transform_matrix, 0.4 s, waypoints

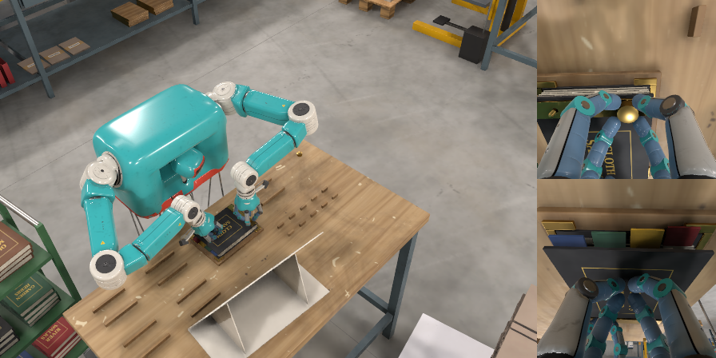R 311 -60 57, 2 41 -91, -72 64 27, 9, tips 0 -11 123, 12 0 123, 0 11 123, -12 0 123. L 349 68 58, -1 0 -100, 73 68 0, 22, tips 0 17 124, 17 0 124, 0 -18 123, -19 0 124. Base. Camera 1316 -731 1494, -52 48 -71, 71 70 -4
right matrix: -0.696 -0.718 0.019 0.311 -0.650 0.641 0.407 -0.060 -0.305 0.271 -0.913 0.057; gripper: 0.009; thumb: 0.000 -0.011 0.123; index: 0.012 0.000 0.123; middle: 0.000 0.011 0.123; ring: -0.012 0.000 0.123
left matrix: -0.679 0.734 -0.006 0.349 0.734 0.679 0.002 0.068 0.006 -0.003 -1.000 0.058; gripper: 0.022; thumb: 0.000 0.017 0.124; index: 0.017 0.000 0.124; middle: 0.000 -0.018 0.123; ring: -0.019 0.000 0.124
base: 0.000 0.000 0.000

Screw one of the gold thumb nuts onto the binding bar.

right matrix: -0.698 -0.716 0.015 0.310 -0.650 0.643 0.405 -0.060 -0.300 0.273 -0.914 0.052; gripper: 0.015; thumb: 0.000 -0.016 0.126; index: 0.018 0.000 0.125; middle: 0.000 0.011 0.124; ring: -0.011 0.000 0.123
left matrix: -0.680 0.734 -0.007 0.350 0.734 0.680 0.003 0.068 0.007 -0.003 -1.000 0.057; gripper: 0.003; thumb: 0.000 0.007 0.119; index: 0.003 0.000 0.117; middle: 0.000 -0.005 0.117; ring: -0.002 0.000 0.116
